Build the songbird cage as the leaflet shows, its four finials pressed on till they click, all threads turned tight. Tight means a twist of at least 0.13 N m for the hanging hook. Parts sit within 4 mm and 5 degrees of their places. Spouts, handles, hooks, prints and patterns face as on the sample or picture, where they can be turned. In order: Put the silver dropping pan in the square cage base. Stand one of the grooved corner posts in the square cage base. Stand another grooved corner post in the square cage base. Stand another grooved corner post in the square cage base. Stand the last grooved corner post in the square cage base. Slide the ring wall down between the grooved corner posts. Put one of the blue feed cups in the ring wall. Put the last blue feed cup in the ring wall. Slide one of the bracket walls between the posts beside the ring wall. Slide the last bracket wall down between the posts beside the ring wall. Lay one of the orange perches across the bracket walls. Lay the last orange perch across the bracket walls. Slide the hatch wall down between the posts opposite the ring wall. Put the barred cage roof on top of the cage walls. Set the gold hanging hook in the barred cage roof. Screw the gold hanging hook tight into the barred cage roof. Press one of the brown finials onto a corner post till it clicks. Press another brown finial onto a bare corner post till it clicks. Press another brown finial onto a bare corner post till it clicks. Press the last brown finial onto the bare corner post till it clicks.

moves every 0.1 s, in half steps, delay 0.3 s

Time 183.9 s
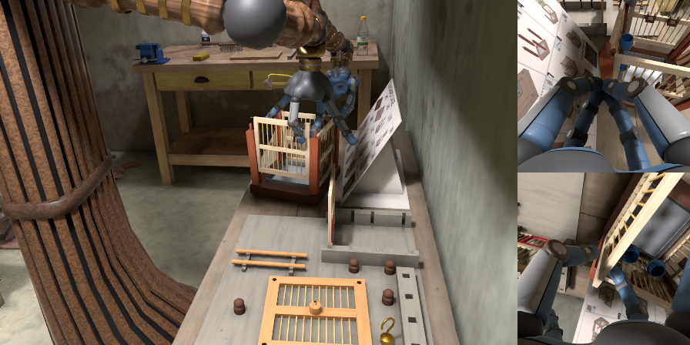C527 R526618538492599491567512573026t500478679i646500657m500523679r355500659e495526448 L556622592483553417423440478001t500509679i512499680m500489680r488499680e507526588

L493506487i494499497
L495506485t500497498
L495506485
L495506485
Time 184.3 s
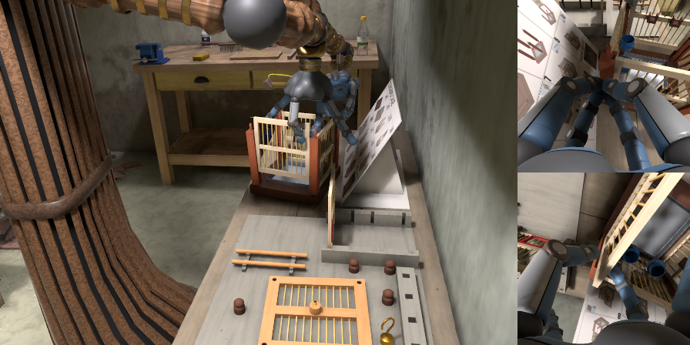C527 R526618538492599491567512573026t500478679i646500657m500523679r355500659e495526448 L555624589483553417424440478000t500509679i512499680m500489680r487499680e507527586

L495504487
hold
hold
hold
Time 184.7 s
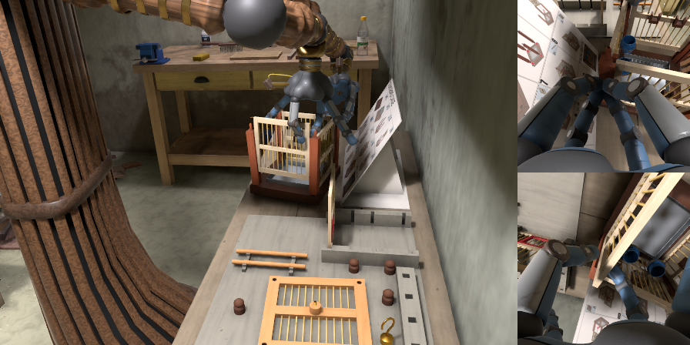C527 R526618538492599491567512573026t500478679i646500657m500523679r355500659e495526448 L555626587483553417423440478001t500509679i512499680m500489680r487499680e506528584

Li495499497
hold
L496498499
L496498501t500497498m500505496
Lr505500497
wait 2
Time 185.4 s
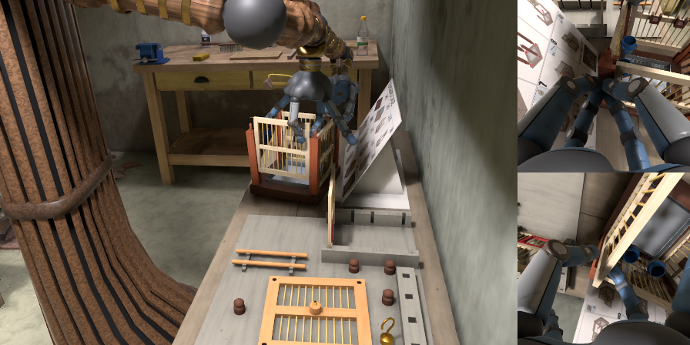C527 R526618538492599491567512573026t500478679i646500657m500523679r355500659e495526448 L555626586483553417423440478001t500509679i513499680m500489680r487499680e506528584

R483502505502498498500 L495498497
R469506510504496497500 L495498495
R469516510504496497500 L495498493
R477524506 Li495500497
R486532503502498500500 L497498494
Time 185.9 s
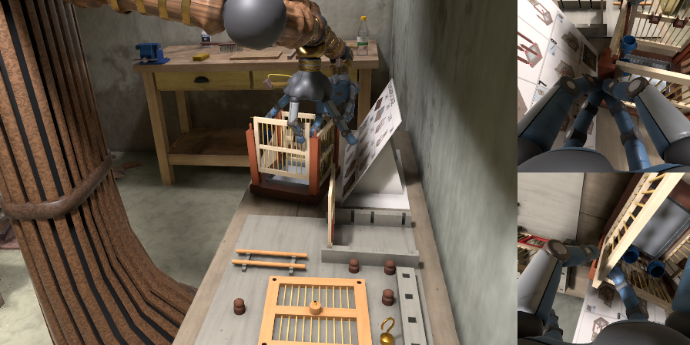C527 R524619539493599492567510574026t500478679i646500657m500523679r355500659e495527448 L555626586483553417424440478001t500509679i512499679m500488679r487499679e506528584

R494536501 L497498494
R498534498e498514509
R500528498 L495498497
R498514498 Lt500501500i499500500m500502500r502500500
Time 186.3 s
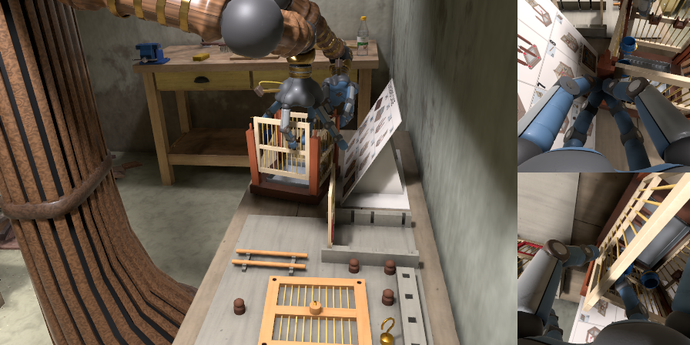C527 R520625540494600494565509575026t500478679i646500657m500523679r355500659e494532448 L554626585483553417423440477001t500509678i513499679m500488679r487499679e506528583

R496504499
Lm500503500
Li497500499m500504499r503500499
Rt500502500m500497500
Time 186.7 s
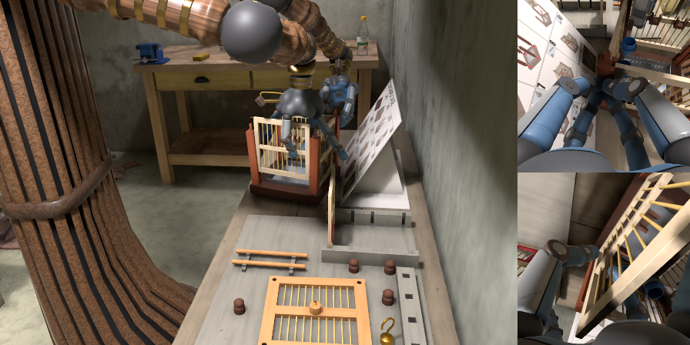C527 R520630540494600494565509575026t500478679i646500657m500523679r355500659e493533449 L554626585483553417423440477002t500509678i514499680m500488680r487499680e506527583

Rt500504500m500495500
Rt500505500m500495500 Lt500505500i496500499
Rt500505500m500495500 Lt500499497i492500494m500511493r509500493
Rt500505500m500495500 Lt500486489i475499480m500528479r526499480
Rt500505500m500494500 Lt500475481i461499466m500541464r540499465
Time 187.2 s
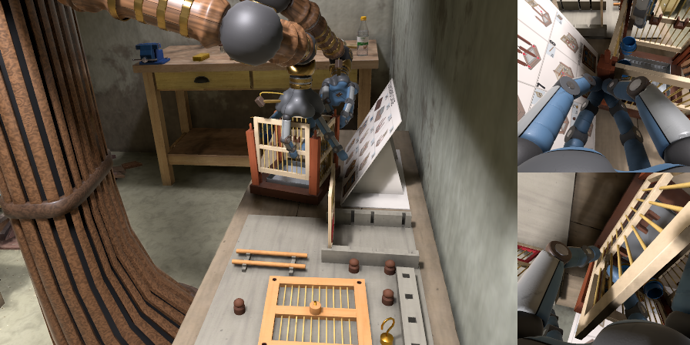C527 R520630540494600494565509575018t500481679i646500657m500519679r355500659e493533449 L554626585483553417423440477002t500510678i513499680m500488681r487499681e506527583

Rt500505500m500494500 Lt500473480i459499464m500542462r542499463
Rt500505500m500494499
Rt500503500m500498499 Lt500474481i459499465r542499464
Rt500505496i498500502m500491494r501500500 Lm500542463
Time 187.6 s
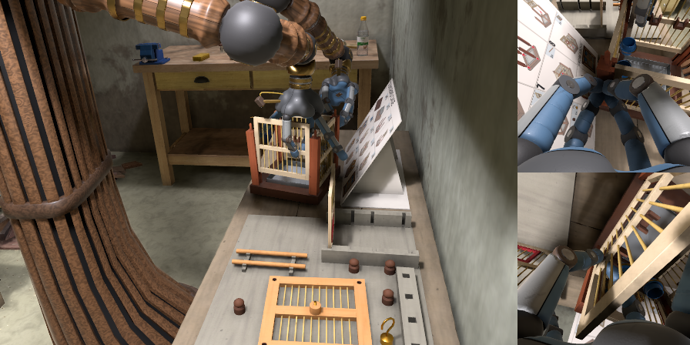C527 R520630540494600494565509575007t500487679i646500657m500514680r355500659e493533449 L554626585483553417423440478000t500508675i510500677m500492677r490500677e506527583

Rt500510493i493500506m500482489r504500503 Lt500474481i459500465
Rt500515490i493500506m500477485r507500506 Lt500476483i462500468m500539467r540500467
Rt500514491i492500506r507500505 Lt500482487i469501476m501532474r533501475
Ri492500506m499479487r506500504 Lt500487491i476501483m501525482r525501482
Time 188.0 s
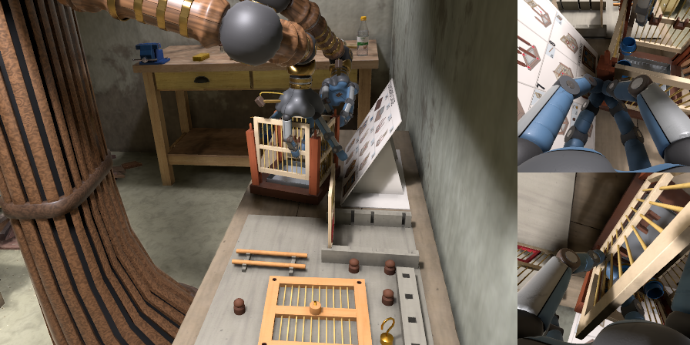C527 R520630540494600494565509575002t500489678i642500661m501511678r361500664e493533449 L554626585483553417423440478000t500507675i510500677m500492678r490500678e506527583

Ri492500506r505500504 Lt500493495i485502490m502516489r517502489
Ri492500505r508500505 Lt500499499i493502496m501507495r508502495
Ri492500505 Lt500502501i499502499m501502499r502501499
R498496500i492500505
